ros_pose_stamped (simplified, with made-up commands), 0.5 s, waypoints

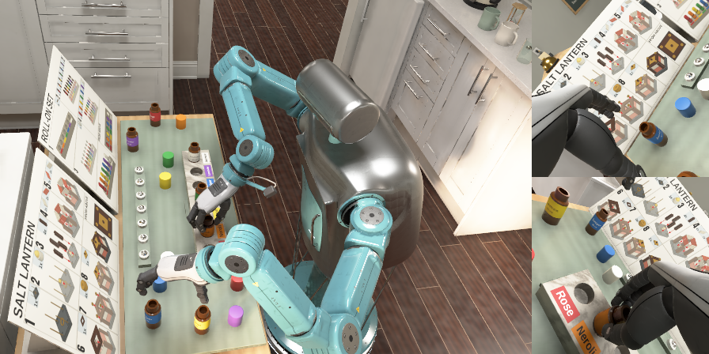R 486 114 87, 5 -4 -100, 94 34 3, 26, tips 15 26 124, 21 65 125, 4 68 126. L 590 347 166, 7 -2 -100, -94 34 -7, 96, tips 15 12 123, 21 -106 124, 4 -106 125. Base. Camera 641 880 996, -25 -69 -68, -97 22 13
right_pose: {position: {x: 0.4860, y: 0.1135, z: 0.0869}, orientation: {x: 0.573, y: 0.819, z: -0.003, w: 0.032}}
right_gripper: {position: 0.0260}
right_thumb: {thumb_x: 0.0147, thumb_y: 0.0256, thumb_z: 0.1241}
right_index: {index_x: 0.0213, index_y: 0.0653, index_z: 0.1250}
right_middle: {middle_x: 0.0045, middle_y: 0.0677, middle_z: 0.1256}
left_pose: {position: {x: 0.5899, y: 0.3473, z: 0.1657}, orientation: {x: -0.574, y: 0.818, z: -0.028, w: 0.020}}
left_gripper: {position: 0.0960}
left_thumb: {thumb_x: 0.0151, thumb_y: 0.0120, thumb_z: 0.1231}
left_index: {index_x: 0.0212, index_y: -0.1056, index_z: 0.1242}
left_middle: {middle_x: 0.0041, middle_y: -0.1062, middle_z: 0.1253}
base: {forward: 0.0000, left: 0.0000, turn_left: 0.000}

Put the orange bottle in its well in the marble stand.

right_pose: {position: {x: 0.4863, y: 0.1133, z: 0.0879}, orientation: {x: 0.573, y: 0.819, z: -0.003, w: 0.032}}
right_gripper: {position: 0.0293}
right_thumb: {thumb_x: 0.0148, thumb_y: 0.0242, thumb_z: 0.1241}
right_index: {index_x: 0.0215, index_y: 0.0669, index_z: 0.1250}
right_middle: {middle_x: 0.0044, middle_y: 0.0689, middle_z: 0.1255}
left_pose: {position: {x: 0.5403, y: 0.3470, z: 0.1238}, orientation: {x: -0.570, y: 0.821, z: -0.028, w: 0.021}}
left_gripper: {position: 0.0730}
left_thumb: {thumb_x: 0.0153, thumb_y: -0.0044, thumb_z: 0.1243}
left_index: {index_x: 0.0211, index_y: -0.0881, index_z: 0.1255}
left_middle: {middle_x: 0.0042, middle_y: -0.0884, middle_z: 0.1253}
base: {forward: -0.0001, left: -0.0001, turn_left: 0.000}
